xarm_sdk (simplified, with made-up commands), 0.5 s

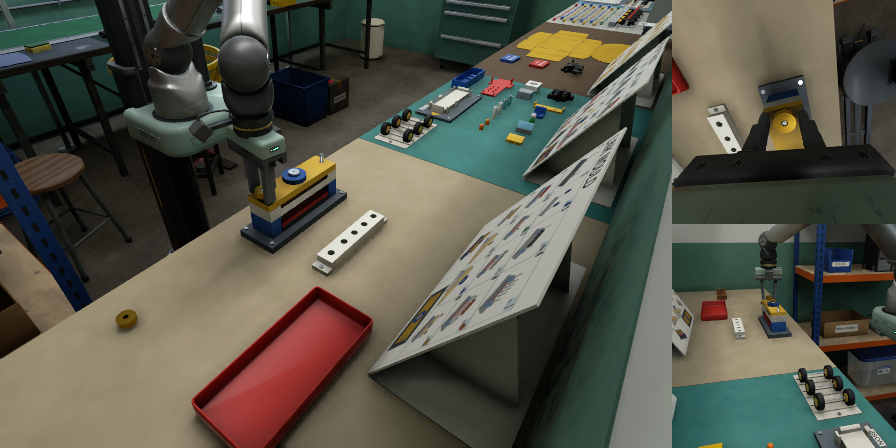R 566 -194 110, 0 0 -100, -99 16 0, 38. Camera 1042 -588 516, -48 62 -63, 79 61 0
arm.set_servo_cartesian([566.0, -193.8, 110.2, -179.9, -0.1, -99.2])
arm.set_gripper_position(293)

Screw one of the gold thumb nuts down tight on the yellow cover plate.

arm.set_servo_cartesian([566.5, -193.7, 110.9, -180.0, 0.2, -38.0])
